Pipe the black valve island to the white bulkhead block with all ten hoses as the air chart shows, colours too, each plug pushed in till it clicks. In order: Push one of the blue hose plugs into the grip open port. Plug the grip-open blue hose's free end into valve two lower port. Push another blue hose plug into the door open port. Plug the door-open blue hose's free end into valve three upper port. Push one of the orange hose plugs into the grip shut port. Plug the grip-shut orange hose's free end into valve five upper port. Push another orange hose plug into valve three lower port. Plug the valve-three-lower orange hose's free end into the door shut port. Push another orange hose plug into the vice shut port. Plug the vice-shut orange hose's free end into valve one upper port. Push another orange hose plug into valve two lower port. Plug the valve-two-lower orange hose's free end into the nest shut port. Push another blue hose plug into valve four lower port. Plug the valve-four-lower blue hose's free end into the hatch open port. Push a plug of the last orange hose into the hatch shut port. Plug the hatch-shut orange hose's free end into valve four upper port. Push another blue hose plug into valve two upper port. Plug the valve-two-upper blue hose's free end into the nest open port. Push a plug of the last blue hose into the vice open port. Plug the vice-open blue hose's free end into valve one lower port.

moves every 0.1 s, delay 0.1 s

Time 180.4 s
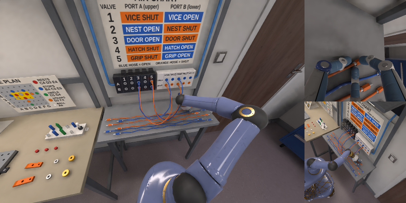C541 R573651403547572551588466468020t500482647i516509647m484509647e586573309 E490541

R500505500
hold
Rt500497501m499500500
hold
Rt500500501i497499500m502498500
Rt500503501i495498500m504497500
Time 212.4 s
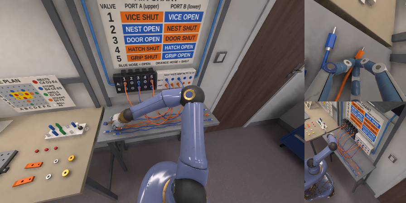C541 R430648361438572531507466594001t500492647i505503646m491507647e537563327 E490541

R503488499t500506497i493496496m510493494
Rt500507496i492495495m511492493
Rt500508496i491495495m512492493
Rt500509495i492495495m513491492
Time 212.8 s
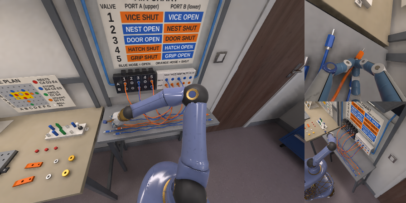C541 R430646360438572531507466594000t500492646i503502645m492506647e538561325 E490541

Rt500510495i491494494m514491491
Ri504502502
hold
hold
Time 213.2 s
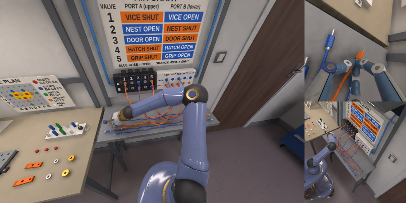C541 R430646360438572531507466594000t500493646i505504646m492506647e538561325 E490541

Rm514490491
hold
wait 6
Re506508507
Re512518515
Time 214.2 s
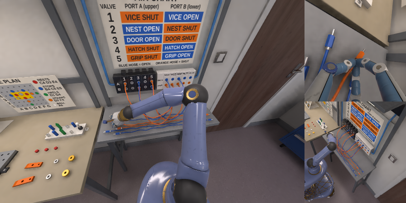C541 R430646360438572531507466594001t500493646i507505647m492506647e539562326 E490541

Re515525519
Re515527518
R502495498501503500500e510515509
R505488496501507501500
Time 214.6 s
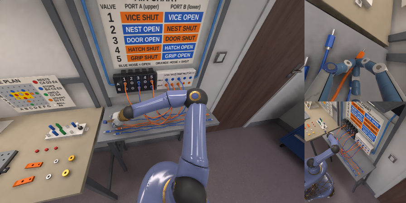C541 R431645360439572532509465593001t500493646i507505647m492506647e544571332 E490541

R507479493501511501500
R508474493501515501500
R504471493502517501500
R499470494502518501500
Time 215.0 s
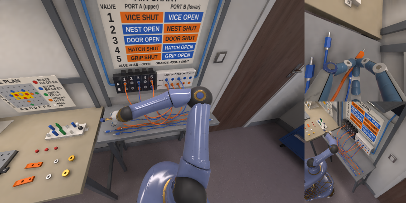C541 R433635358445570545527464589001t500493646i507505647m492506647e544563326 E490541

R495471496501519501500
R492473498502520501500
R491476501502519501500
R491478504502519501500
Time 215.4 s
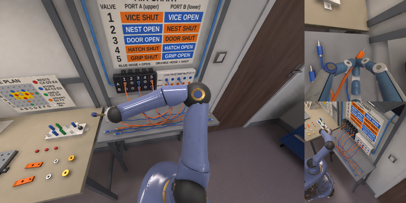C541 R431624358459568560551463578001t500493646i507505647m492507647e534555320 E490541

R496479509502519501500e475494493
R501478513502519501500e485522524
R513477521502518501500e498531533
R526479529502517501500e508516516
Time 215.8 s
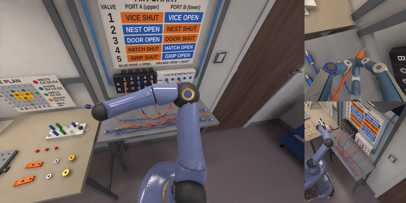C541 R433615363475567570570463561001t500493646i507505647m492507647e528560325 E490541

R535479529502514501500e518499499
R540480528502510501500e527495494
R544483529501507500500e533496493
R544484528501505500500e534498493
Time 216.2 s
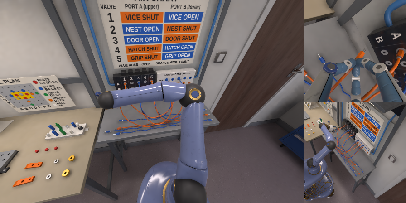C541 R449607376485565574579463549001t500493646i507505647m492507647e539560324 E490541

R539486525e531500494
R532490521e526502495
R523493517500501499500e517503497
R516496514
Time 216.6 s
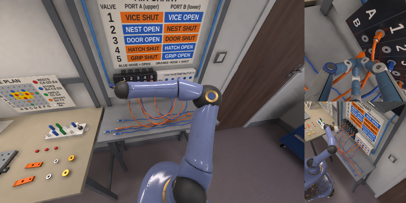C541 R462602385487565575580462547001t500493646i508504647m492507647e550560322 E490541

R509498509
hold
Ri499501500
hold
hold
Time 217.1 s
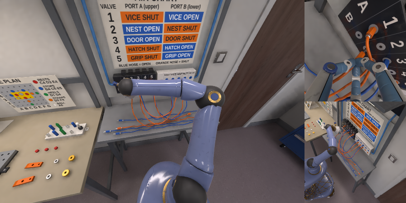C541 R465601387488565575580462546001t500493646i508503647m492507647e551561322 E490541

hold
hold
R501501504
R501503507
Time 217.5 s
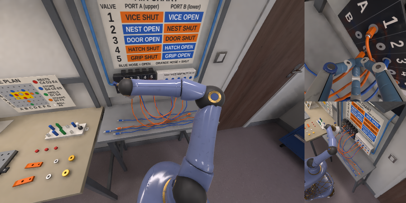C541 R465601387488565575580462546001t500493646i508503647m492507647e551561322 E490541

R501503507
R501503505
R502502504
R502502503
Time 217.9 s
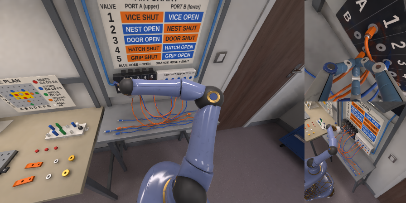C541 R465603390488565575580462546001t500493646i507503647m492507647e551561323 E490541

R502502503
R501502504
R501502504
R500501504
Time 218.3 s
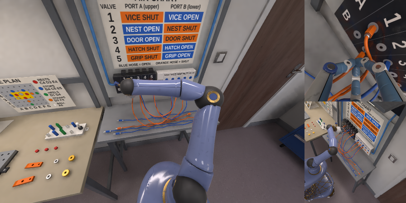C541 R465603391488565575580462546001t500493646i507503647m492507647e551562323 E490541

R500501504
R500500504
hold
R500501503
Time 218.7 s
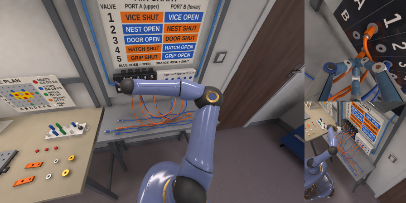C541 R465603392488565575580462546001t500493646i507503647m492506647e551562324 E490541

hold
hold
hold
R500500506
R499500510
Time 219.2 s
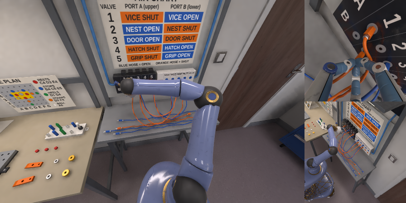C541 R465603392488565575580462546001t500493646i507503647m492506647e551562324 E490541

R498500513
R498501514
R498501516
R498502517
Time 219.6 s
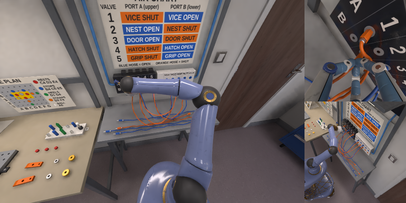C541 R464603395488565575580462546000t500492646i506503646m492506647e549563326 E490541

R499502516
hold
R500503506t500511494e501504503
R501503501e503502501
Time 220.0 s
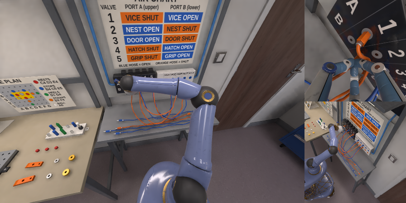C541 R464603397488565575580462546000t500491647i505501645m490503647e549563326 E490541

R502502498e503500499
R502501496e503498498
R501501497
hold
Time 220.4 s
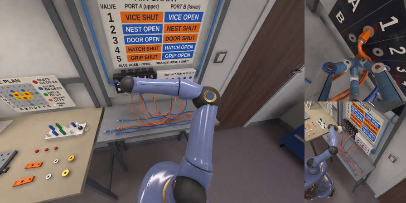C541 R465603394488565575580462546001t500491647i506502646m490503647e550563325 E490541

R500501499500500500500
hold
R500500499
Rt500497500i504503500m500503500
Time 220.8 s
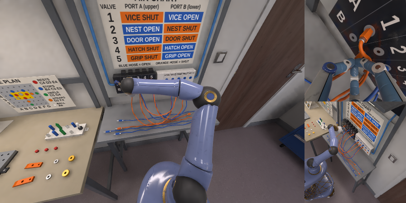C541 R465603394488564576580461546001t500491647i506503646m490503647e550563325 E490541

R500500500t500491500i510507501m494506500
R500500501t500489499i512508500m493507499
R500499501t500491499i513509501
R500498500t500498500i511508501m497501500
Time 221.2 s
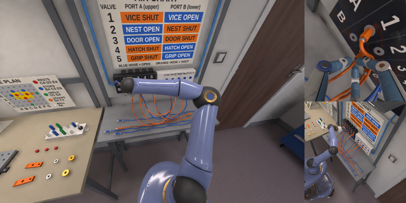C541 R465603394488565575580461546018t500481646i513506645m485509646e550563325 E490541

R500496496i509508502m500499500
R501493492t500502501
R502487485i505506502
R504483479i504505503
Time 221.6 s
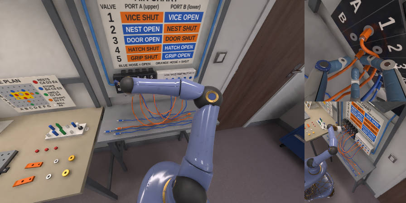C541 R465600391488565575580462546021t500482647i518510645m485509646e551561322 E490541

R503482479
R503486484i502504503m500500501e503495493
R501492491i500502502
Ri499500501
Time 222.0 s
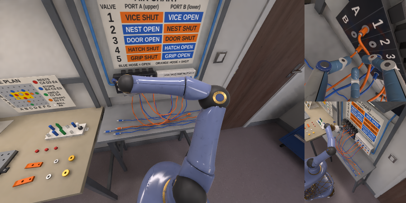C541 R466595384488565575580462546023t500482647i520512648m484509647e553558319 E490541

Ri497500500
Ri497500500
Ri498500500
Ri498500500
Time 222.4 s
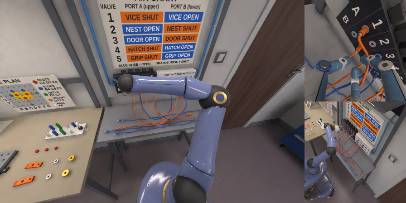C541 R466595384488565575580462546021t500482647i517510648m485509647e553558319 E490541

Ri498500499
hold
hold
hold
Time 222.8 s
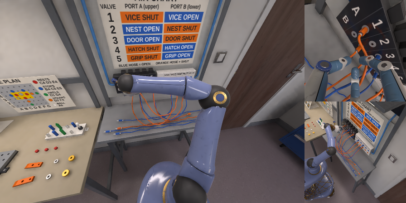C541 R466595384488565575580462546019t500482647i515509647m485509647e553558319 E490541

hold
hold
hold
Ri501501500
hold
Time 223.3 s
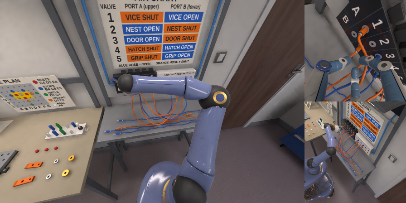C541 R466595384488565575580462546019t500482647i515509647m485509647e553558319 E490541

Re499494494
Ri500499500e495481479
Ri500499500e490471466
Re485468460
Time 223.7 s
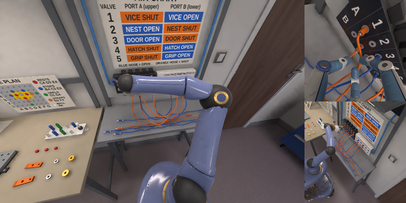C541 R466595384488565575580462546019t500482647i515509647m485508647e551551311 E490541

Re481471459
Re478475460
R500500499e476479462
Re474483464
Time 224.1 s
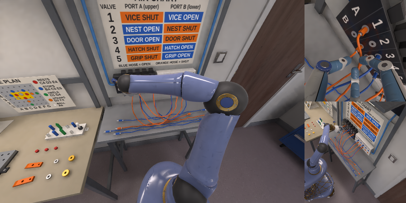C541 R466595384488565575580462546019t500482647i515509647m485508647e542541295 E490541

Re473487467
R500499500m500501500e474490471
R503496497499501500500t500501500i499500500e478492471
R509491489498503500500
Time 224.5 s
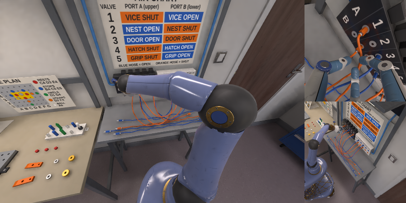C541 R466595384488565575580462546019t500482647i515509647m485508647e531536281 E490541

R516494484496504499500m500501500
R519497485496503499500e456500447
R519496487496503499500e473503463
R523495488495503499500m500499500e491502476
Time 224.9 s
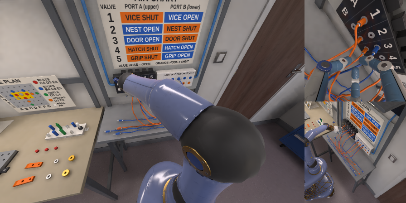C541 R473592378492568573582463544018t500483647i515509647m485509647e518535262 E490541

R534498486493503498500e495502479
R544501484492504497500e492503476
R550503484492505496500e488505478
R552506486492506495500e484506483
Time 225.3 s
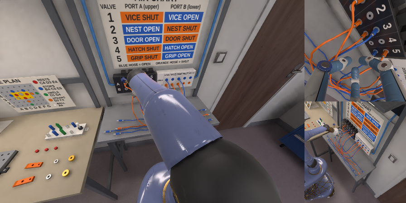C541 R491592371498575566583464543018t500483647i515509647m485508647e514537252 E490541

R552508489493506495500e485506489
R552509490494507495500e487504494
R552511492495508495500e485504498
R552512493496509495500e486503502
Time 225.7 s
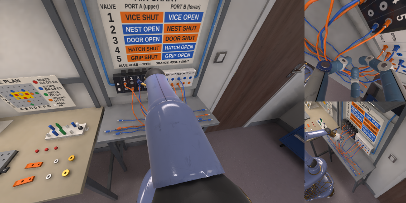C541 R510595367507580560584463539018t500483647i515509647m485508647e509539248 E490541

R552513495497510495500e492502505
R552514496498511496500
R551515498499512496500
R551516499500513496500
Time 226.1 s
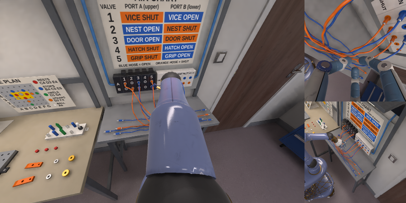C541 R531600365519581556587459529018t500483647i515509647m485508647e506539251 E490541

R551518500501514497500
R550520501502515497500
R548521504502516498500
R547523506502516498500e506497531
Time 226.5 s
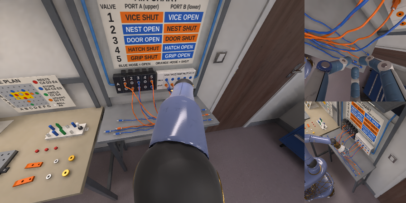C541 R553608366533579552589456510018t500483647i515509647m485508647e506538260 E490541

R546526507503517498500e508498536
R543528509503518498500
R537528511504519499500
R532529512504519500500
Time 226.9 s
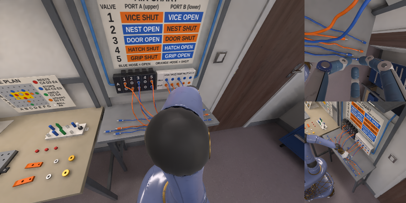C541 R572618369547576544588454486018t500483647i515509647m485508647e508538277 E490541

R526530513505518500500
R521531515505518500500
R514531515505518501500
R506531515505518501500
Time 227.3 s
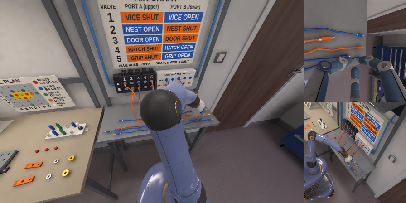C541 R583630374558574535580455460018t500483647i515509647m485508647e501548298 E490541

R496531515506518501500
R485530514507517502500
R470521509507513502500
R456510504505508501500
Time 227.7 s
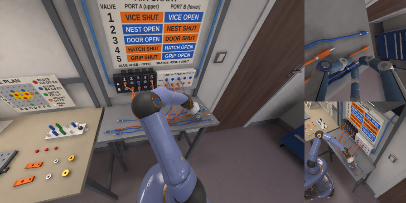C541 R580643379564573525568462438018t500483647i515509647m485508647e489561310 E490541

R452503501504505501500
R457501501
R466500501501501500500
R474499501e488504489
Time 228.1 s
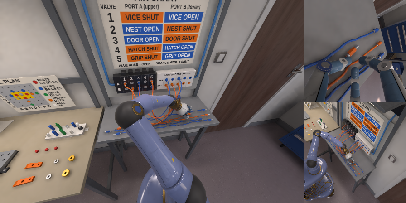C541 R561644380565572525565465432018t500483647i515509647m485508647e477567303 E490541

R485500501
hold
hold
hold
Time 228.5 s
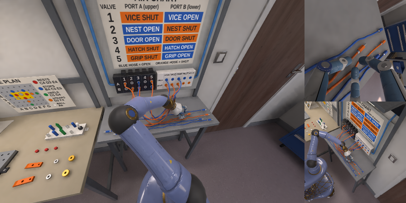C541 R556644380565572525564466432018t500483647i515509647m485508647e476567301 E490541

hold
R506502502
R512504504
R517506506
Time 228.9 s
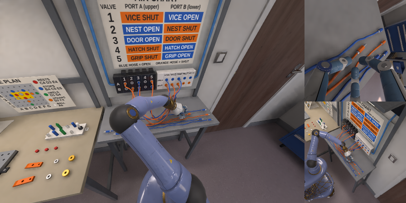C541 R559645381565572524564465432018t500483647i515509647m485508647e477567303 E490541

R517508507
R514510506
R510511504
R505510501
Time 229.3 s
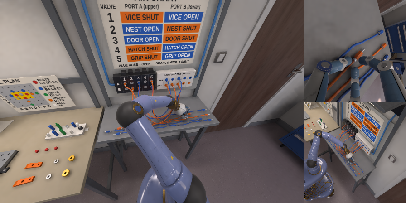C541 R564649383565572525564465432018t500483647i515509647m485508647e480569309 E490541

R502508500
R500506499
Rt500497501
hold
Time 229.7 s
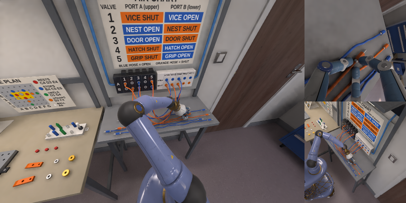C541 R565650384565572525564466431015t500486645i515509647m487509646e480569310 E490541

Rt500495502m497499501
Rt500499502i497498500m500497501
Rt500502502i496497500m502496501
Rt500502501i495497500m503496500
Rt500503501i495497500m504496500
Rt500503501i495497500m504495500
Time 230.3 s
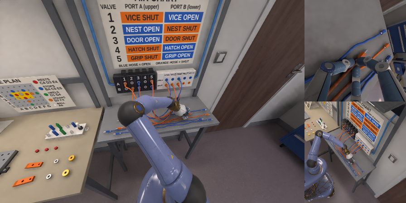C541 R565650384565572525564466432006t500490646i510506647m491508647e480569310 E490541

Rt500503501i499499500
Rt500504500m505494499
R501504500t500505497i491495495m507493495
R501503500t500506496i489494494m510492493
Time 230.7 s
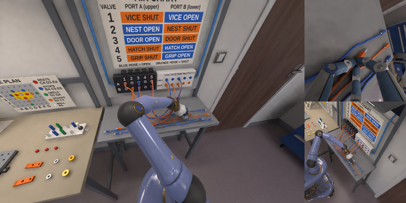C541 R565650384565572525564466432002t500492647i508504646m492507648e480569310 E490541

R501500500t500507496i489494494m511491493
R500495500t500506497i492495496m509492495
R498488499
R496483499t500507497i493496497
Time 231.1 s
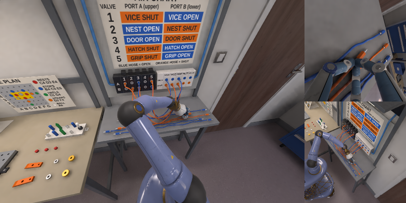C541 R565648383565572525564465432000t500492647i504502645m492506648e480568309 E490541

R498487499t500508496i494497496m511492493
Rt500509496i493496496m512491493
R500499500t500510495i492495495m513491492
Rt500511495i491495495m514490491
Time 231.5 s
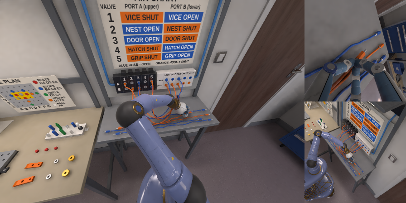C541 R564645383565572525564465432000t500492647i503502645m493506648e480567307 E490541

Rt500511494i490494493m515489490
Rt500512494i504502502
hold
hold
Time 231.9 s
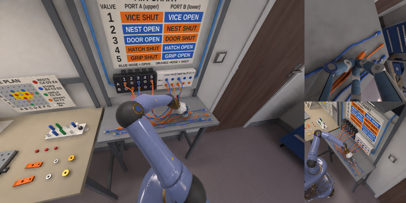C541 R564645383565572525564465432000t500493647i506504646m493507648e480567307 E490541

hold
hold
hold
hold
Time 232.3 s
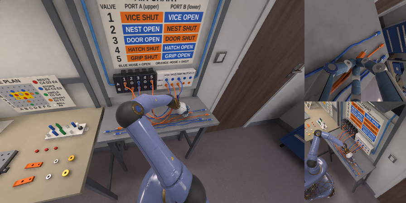C541 R564645383565572525564465432001t500493647i507505647m493507648e480567307 E490541

hold
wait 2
R511499500
R524499500
R536500499
